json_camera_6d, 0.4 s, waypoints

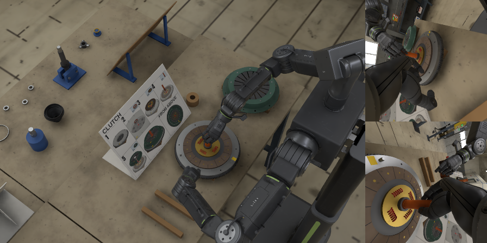R 111 68 1857, -41 35 84, -35 80 -50, 15, tips 11 25 104, 17 52 105, 3 52 105, -10 46 102, -23 48 92. L 22 237 1777, -29 30 91, -62 66 -42, 29, tips 13 -10 91, 13 -68 91, 5 -36 62, -8 -34 56, -18 -33 50. Base. Camera 1752, -2 -53 -85
{"right": {"position": [0.111, 0.068, 1.857], "rotation": [0.844, 0.496, 0.206, -0.346, 0.795, -0.498], "gripper": 0.015, "thumb": [0.011, 0.025, 0.104], "index": [0.017, 0.052, 0.105], "middle": [0.003, 0.052, 0.105], "ring": [-0.010, 0.046, 0.102], "little": [-0.023, 0.048, 0.092]}, "left": {"position": [0.022, 0.237, 1.777], "rotation": [0.724, 0.690, 0.006, -0.624, 0.659, -0.421], "gripper": 0.029, "thumb": [0.013, -0.010, 0.091], "index": [0.013, -0.068, 0.091], "middle": [0.005, -0.036, 0.062], "ring": [-0.008, -0.034, 0.056], "little": [-0.018, -0.033, 0.050]}, "base": [0.000, 0.000, 0.000]}

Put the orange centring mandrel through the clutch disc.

{"right": {"position": [0.111, 0.072, 1.864], "rotation": [0.845, 0.494, 0.204, -0.346, 0.796, -0.496], "gripper": 0.000, "thumb": [0.015, 0.045, 0.097], "index": [0.017, 0.039, 0.101], "middle": [0.004, 0.044, 0.101], "ring": [-0.010, 0.046, 0.102], "little": [-0.023, 0.048, 0.092]}, "left": {"position": [0.020, 0.237, 1.778], "rotation": [0.732, 0.682, 0.011, -0.613, 0.665, -0.426], "gripper": 0.029, "thumb": [0.012, -0.009, 0.091], "index": [0.013, -0.069, 0.091], "middle": [0.005, -0.037, 0.062], "ring": [-0.008, -0.034, 0.055], "little": [-0.017, -0.032, 0.049]}, "base": [0.000, 0.000, 0.000]}
